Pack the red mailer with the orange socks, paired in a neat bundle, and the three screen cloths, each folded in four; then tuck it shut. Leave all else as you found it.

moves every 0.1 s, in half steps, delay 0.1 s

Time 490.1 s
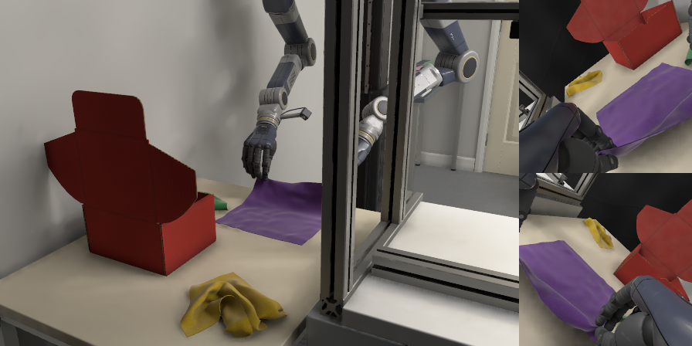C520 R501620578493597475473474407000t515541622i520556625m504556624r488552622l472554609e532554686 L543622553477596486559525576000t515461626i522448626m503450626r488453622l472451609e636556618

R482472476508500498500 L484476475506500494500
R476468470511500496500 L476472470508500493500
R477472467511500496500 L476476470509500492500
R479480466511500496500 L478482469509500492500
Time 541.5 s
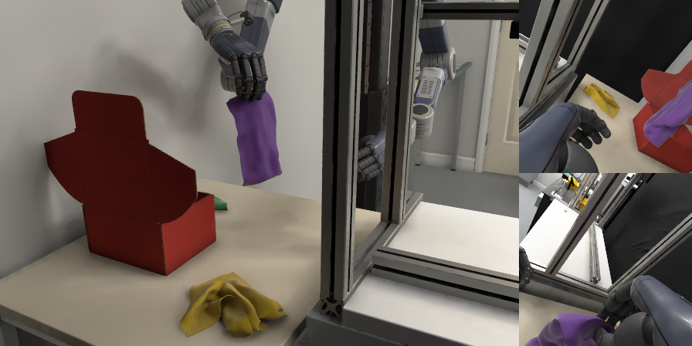C520 R496555525514598484563479425004t515539622i521558624m504559624r487555622l472557610e487559607 L544597537408538508508500600050t515486624i521421625m504421625r487420622l472419610e626557626

hold
hold
hold
hold
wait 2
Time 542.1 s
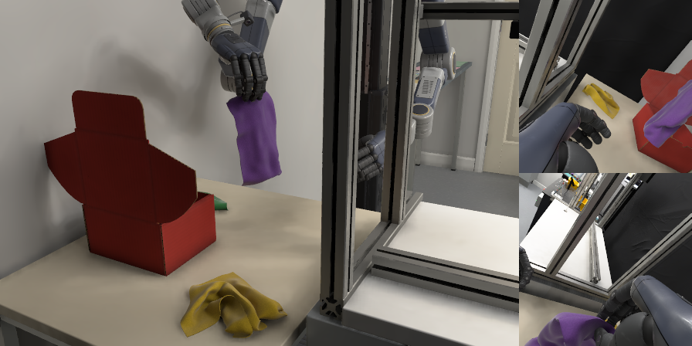C520 R496555525514598484563479425004t515539622i521558624m504559624r487555622l472557610e487559607 L544597537408538508509500600050t515486624i521421625m504421625r487420622l472419610e626557626

hold
hold
R502498503500512500500
R504498503500524500500
R504500503500528500500
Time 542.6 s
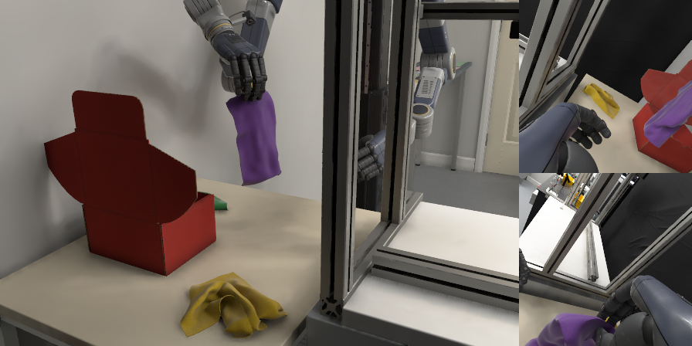C520 R496555525513598484558479421004t515539622i521558624m504559624r487555622l472557610e487559607 L544597537408538508509500600050t515486624i521421625m504421625r487420622l472419610e626557626

R503498501498530501500
R503498501498530501500
R503500501500528500500
R503500501500528500500
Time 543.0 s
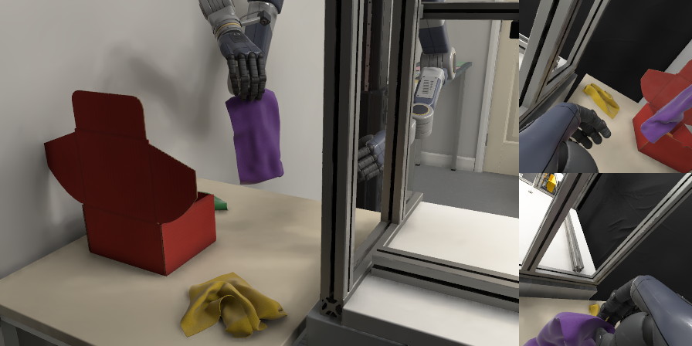C520 R496555525508598481539479410004t515540622i521558624m504559624r487555622l472557610e491562611 L544597537408538508509500600050t515486624i521421625m504421625r487420622l472419610e626557626

R503498501500530500500
R503498501500530500500
R504498503500528500500
R501500502498528501500
